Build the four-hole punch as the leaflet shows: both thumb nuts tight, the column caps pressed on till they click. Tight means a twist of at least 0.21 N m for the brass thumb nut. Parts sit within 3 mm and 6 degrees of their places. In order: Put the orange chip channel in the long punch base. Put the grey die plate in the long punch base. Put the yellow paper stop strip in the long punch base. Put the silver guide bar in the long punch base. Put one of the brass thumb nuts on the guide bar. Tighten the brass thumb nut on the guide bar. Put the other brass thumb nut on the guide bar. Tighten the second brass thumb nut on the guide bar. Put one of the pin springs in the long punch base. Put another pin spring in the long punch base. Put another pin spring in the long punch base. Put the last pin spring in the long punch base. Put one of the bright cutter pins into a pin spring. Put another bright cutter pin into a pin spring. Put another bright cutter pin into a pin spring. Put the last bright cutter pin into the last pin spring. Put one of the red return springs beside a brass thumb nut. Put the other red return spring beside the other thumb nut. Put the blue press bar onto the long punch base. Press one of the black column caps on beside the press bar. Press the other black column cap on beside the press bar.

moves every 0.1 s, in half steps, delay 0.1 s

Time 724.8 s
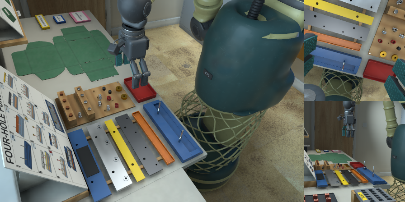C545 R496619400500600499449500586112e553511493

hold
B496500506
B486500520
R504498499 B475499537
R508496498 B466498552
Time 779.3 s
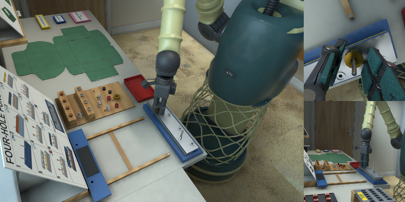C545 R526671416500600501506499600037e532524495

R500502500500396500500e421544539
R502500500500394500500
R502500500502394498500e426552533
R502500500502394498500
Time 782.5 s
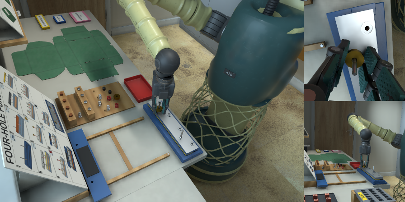C545 R526671416501600500600499496027e476580519

R504500501500606502500
R504498501500606500500e516468498
R504498501500608500500
R504498501502608502500e519464494
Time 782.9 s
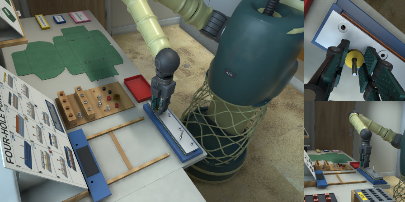C545 R526671416500600499569499427027e480573519

R504498501502606502500
R504498501500606502500e524460490
R504498501500606502500
R504498501502606500500e528458487
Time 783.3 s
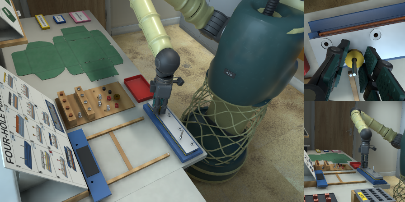C545 R526671416500600499495499400027e484565517

R504498501502608500500
R502498502502606502500e533456484
R502498502502606502500
R502498500500606502500e541452482
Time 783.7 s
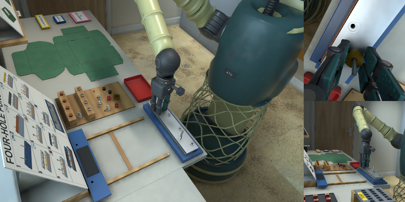C545 R526671416499600499425499434027e491556514

R502498500500606502500
R502498500500608502500e550448478
R502498500500608502500
R502498500500606502500e561446472
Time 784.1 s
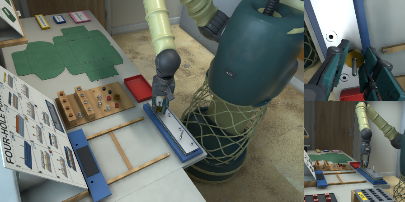C545 R526671416500600500400500508027e500545510

R500498500500604502500
R500498500500604502500e568448466
R500498500503606503500
R500498500503604503500e579452459
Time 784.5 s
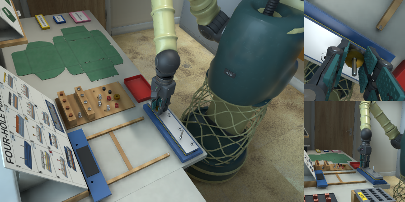C545 R527671416500600500437501578027e514534504

R500498500503604503500
R500498500500604502500e582460457
R500498500501606504500e584464456
R498498500503604503500
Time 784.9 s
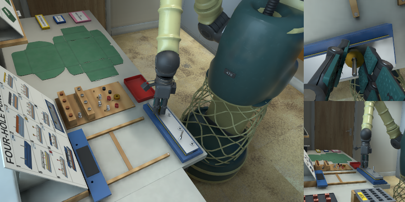C545 R527671416501600500512500599027e530525496

R498498500502604502500
R498498500502606502500e585478452
R498498500503604503500
R498498500502606502500e585488452
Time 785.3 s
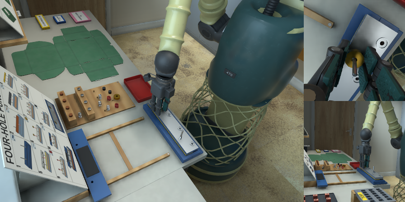C545 R527671416502600500580499561027e547519487

R500498500502606502500e582494455
R500498500502604502500
R500498500502602502500e582502453
R500498500500568502500
